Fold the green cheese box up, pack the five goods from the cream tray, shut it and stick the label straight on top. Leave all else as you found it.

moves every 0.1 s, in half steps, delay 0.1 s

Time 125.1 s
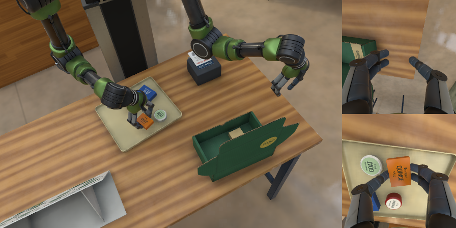C558 R447770418508599491429499429040t500473645i512529647m488531646e371730472 L583751432484598494591517539043t500531646i512471647m488471647e513727476

R656456444499524502500
R661460441499526502500
R663464440498526499500
R663466440499526497500
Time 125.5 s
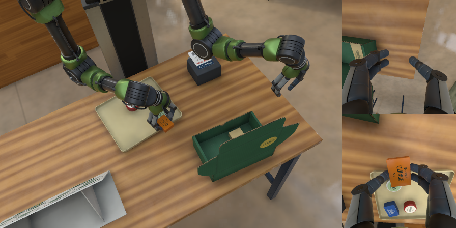C558 R470763409504599490421497439040t500473645i512529647m488531646e389731455 L583751432484599494591517539043t500531646i512471647m488471647e513727476

R663470440500526496500
R660476439500526496500
R649494443501524494500
R631516450499520493500
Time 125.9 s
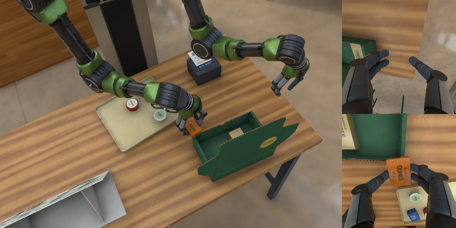C558 R498758399503599489412497452040t500473645i512529647m488531646e411726441 L583751432484599494591517539043t500531646i512471647m488471647e513727476

R590550463499514493500
R553580479
R520594489
R503592497
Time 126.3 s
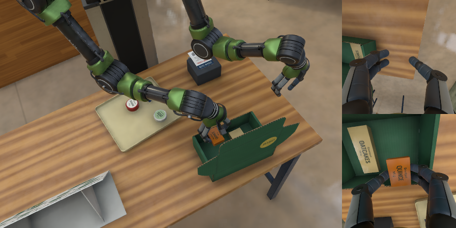C558 R516764392504599489408499460040t500473645i512529647m488531646e424719435 L583751432484598494591517539043t500531646i512471647m488471647e512727476

R496576498
R496558500
R496538500
R497524503
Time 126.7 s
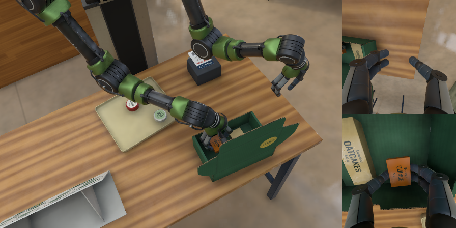C558 R517777391505599489408500460040t500473645i512529647m488531646e424719435 L583751432484598494591517539043t500531646i512471647m488471647e512727476

hold
hold
R497500501
hold
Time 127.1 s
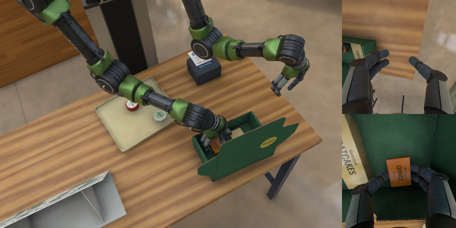C558 R517781392505599489408500460040t500473645i512529647m488531646e424720435 L583751432484598494591517539043t500531646i512471647m488471647e513727476

hold
R497496501t500506499i500492499m500497500
R497492501t500499500i500499500m500499500
R497482501t500499500i500501500m500501500
R497470501t500498500i500503500m500503500
R497448501t500497500i500504500m500504500
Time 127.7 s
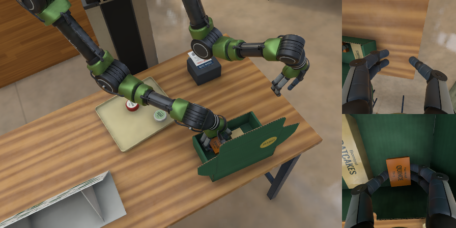C558 R517780392505599489408500460043t500471645i512530647m488531646e423720435 L583751432484598494591517539043t500531646i512471647m488471647e513727476

R497426501t500491500i500508500m500508500
R491404505t500490500i500508499
R479396513499498502500t500492500
R450410530500492504500
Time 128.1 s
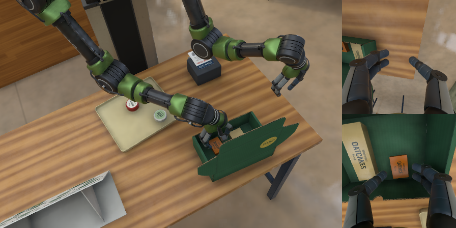C558 R517770392505599489408500460057t500463645i512537647m488538646e423720435 L583751432484598494591517539043t500531646i512471647m488471647e513727476

R417438551500488504500i500501500
R385468570500482504500
R364492582499480506500
R352504590499478506500
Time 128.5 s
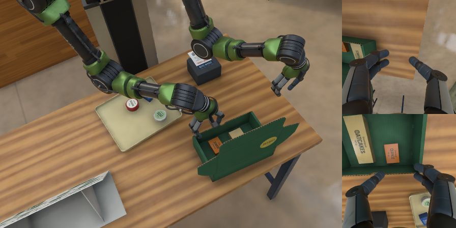C558 R506758398504599488411499455063t500460645i512540646m488540646e416724440 L583751432484598494591517539043t500531646i512471647m488471647e513727476

R346512592500476504500
R346514592501476503500
R346516592501476503500
R346516592501476503500
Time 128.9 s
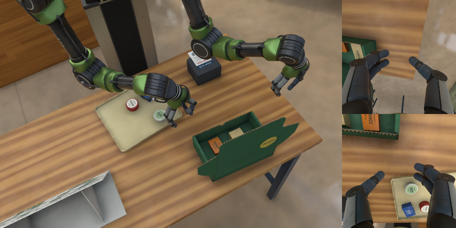C558 R482759413504599488417497444063t500460645i512540646m488540646e395731452 L583751432484598494591517538043t500531646i512471647m488471647e513727476

R346518592502474501500
R346518592503474499500
R346516592503476499500
R352516590503476497500
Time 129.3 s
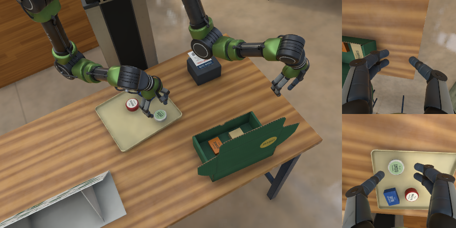C558 R457761427506599489426497433063t500460645i512540646m488540646e371730467 L583751432484598494591517539043t500531646i512471647m488471647e513727476

R360514585503478497500
R386512570503482497500
R417508551503486499500
R452504529
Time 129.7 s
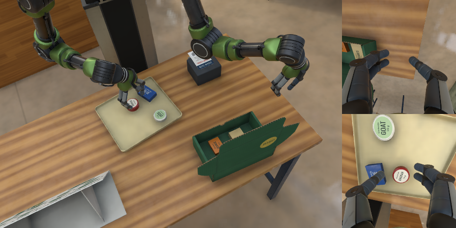C558 R434764441509599492435500424063t500460645i512540646m488540646e350721485 L583751432484598494591517539043t500531646i512471647m488471647e513727476

R477502514
hold
hold
hold
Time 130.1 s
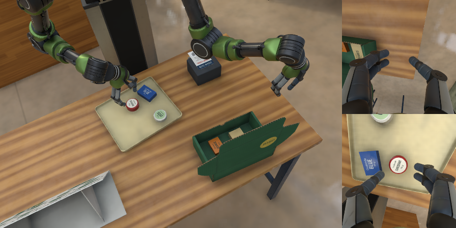C558 R428764445510599493438500422063t500460645i512540646m488540646e346718491 L583751432484598494591517539043t500531646i512471647m488471647e513727476

hold
hold
R499500502
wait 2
R499508502t500493500i500506500m500506500
R499516502
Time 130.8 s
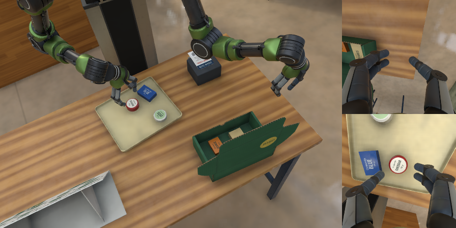C558 R428765445509599493438500422064t500459645i512540646m488540646e346718491 L583751432484598494591517539043t500531646i512471647m488471647e513727476

R499530502
R499538502
R500546500
R500550500
